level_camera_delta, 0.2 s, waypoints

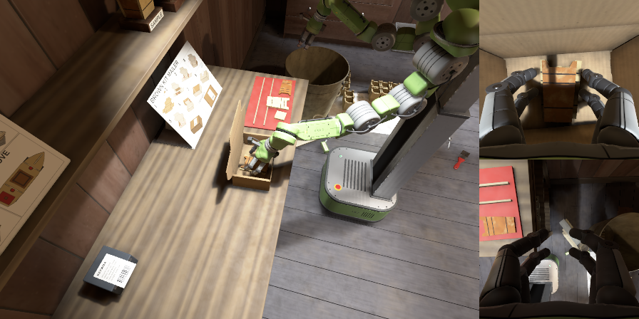R 308 845 1309, -33 94 9, 27 0 96, 32, tips 18 -24 146, 18 24 147, -18 24 146, -18 -24 147. L 26 961 645, -45 88 14, 29 0 96, 70, tips 19 43 147, 18 -43 146, -18 -44 147, -18 43 147. Base. Camera 996, -2 83 56, 100 3 0

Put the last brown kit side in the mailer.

R500500500t500500500i500500500m500500500r500499500 L500500501500500500501t500500500i500500500m500500500r500500500 B500500500
